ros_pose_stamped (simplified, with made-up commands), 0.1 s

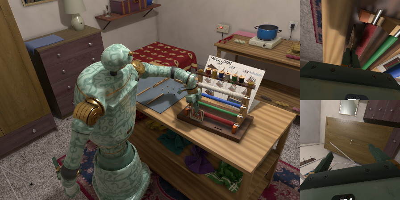R -229 -271 667, -79 45 41, -14 52 -84, 110. L 507 260 899, 29 -6 -95, 21 98 1, 5. Base. Camera 798 -874 1767, -40 73 -56, 90 44 -7
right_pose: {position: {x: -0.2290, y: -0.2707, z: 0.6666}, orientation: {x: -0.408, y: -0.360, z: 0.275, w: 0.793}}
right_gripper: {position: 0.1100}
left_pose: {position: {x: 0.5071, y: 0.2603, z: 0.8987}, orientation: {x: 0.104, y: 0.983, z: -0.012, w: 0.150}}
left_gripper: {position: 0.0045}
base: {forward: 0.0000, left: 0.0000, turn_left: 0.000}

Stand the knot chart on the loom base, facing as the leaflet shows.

left_pose: {position: {x: 0.5033, y: 0.2610, z: 0.8908}, orientation: {x: 0.103, y: 0.980, z: -0.014, w: 0.171}}
left_gripper: {position: 0.0000}
